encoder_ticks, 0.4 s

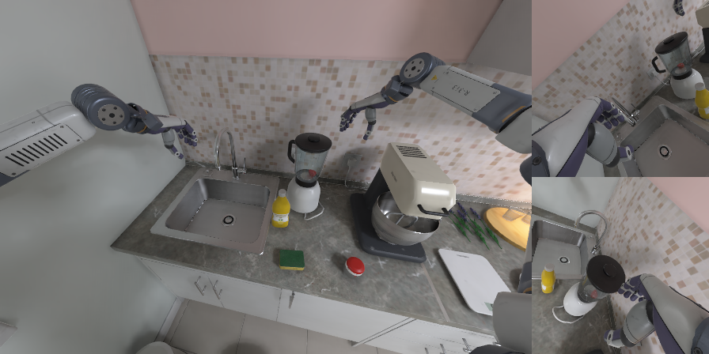R joints 113 55 -105 63 -64 66 154, 663 -400 1349, 0 0 -100, 85 53 0, 71, tips 15 4 124, 21 89 126, 4 89 126, -12 89 121, -27 89 109. L joints 97 50 -82 95 83 -54 17, 645 166 1339, 18 -12 -98, -82 53 -22, 45, tips 15 -17 124, 21 -76 125, 4 -76 125, -12 -77 122, -28 -79 109. Torso joints 905. Base. Head -8 40. Camera 134 -12 1626, 76 -11 -64, -14 -99 0
3339,2670,854,2769,1315,2797,3800,71,15,4,124,21,89,126,4,89,126,-12,89,121,-27,89,109,3149,2612,1112,3132,2993,1431,2237,45,15,-17,124,21,-76,125,4,-76,125,-12,-77,122,-28,-79,109,905,0,0,2048,1956,2503

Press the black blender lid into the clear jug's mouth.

3345,2687,855,2775,1315,2809,3792,70,15,4,124,21,90,126,4,89,126,-13,90,122,-27,89,109,3150,2613,1112,3133,2992,1431,2237,45,15,-17,124,21,-77,125,4,-76,125,-12,-78,122,-28,-78,109,905,0,0,2048,1956,2503
